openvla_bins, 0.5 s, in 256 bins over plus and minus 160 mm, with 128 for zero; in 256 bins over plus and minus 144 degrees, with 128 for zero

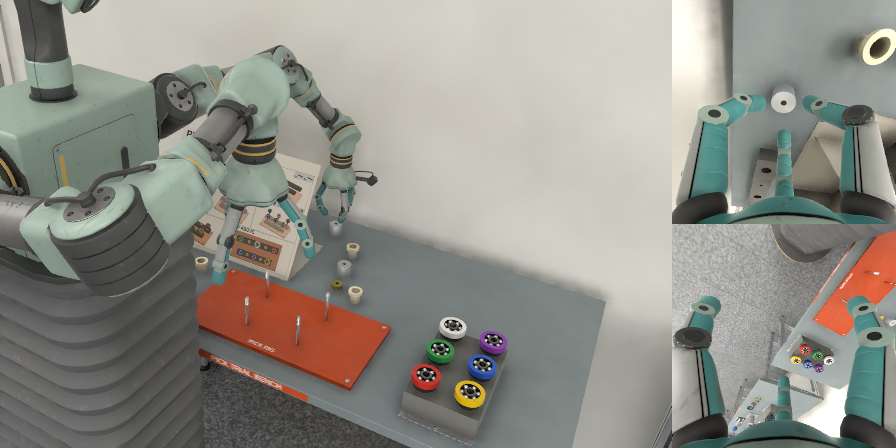R -121 35 945, -7 85 52, 47 -43 77, 142, tips 0 -82 147, 71 41 147, -71 41 147. L 3 -32 1798, -7 85 52, 31 51 -80, 49, tips 0 32 147, 28 -16 147, -28 -16 147. Base. Camera 971, 6 -85 -52

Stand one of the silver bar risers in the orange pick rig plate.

128 128 128 128 128 128 255 128 128 128 128 128 128 128 128 128 125 153 142 128 128 128 57 128 119 128 120 133 128 136 133 128 128 128 128
